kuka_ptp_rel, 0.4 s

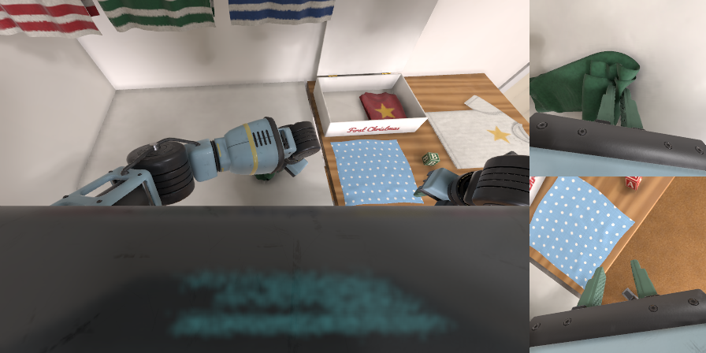R joints 70 88 -75 144 48 -80 100, 317 -392 277, 29 -22 -93, -61 -79 0, 40. L joints 77 -6 -88 64 44 -91 32, 485 -42 140, 21 23 -95, -62 -72 -31, 10. Torso joints 469. Base. Head 0 62. Camera 136 0 728, 47 0 -88, 0 -100 0

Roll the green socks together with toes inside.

L: PTP_REL {A1 0.04, A2 0.27, A3 0.42, A4 0.09, A5 0.26, A6 -0.04, A7 0.06}
L: GRIP(7.2)
